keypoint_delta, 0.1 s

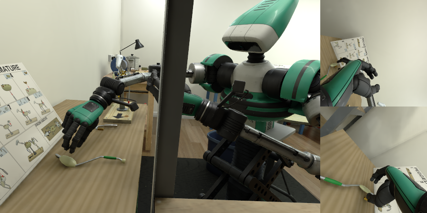R -227 280 538, -39 91 -17, -13 -24 -96, 36, tips 15 21 124, 24 72 126, 7 72 125, -10 40 66, -21 39 59. L 7 63 552, -46 -47 75, 87 -9 49, 22, tips 15 -28 125, 24 -65 125, 6 -65 125, -10 -40 66, -21 -39 59. Base. Camera 1190, 2 26 96, 100 -7 0

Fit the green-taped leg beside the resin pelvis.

R498505498501501505500499496t500500500r500500500l500500499 L500500500504500502496501498t500500500m500500500r500500500l500500499 B500500500
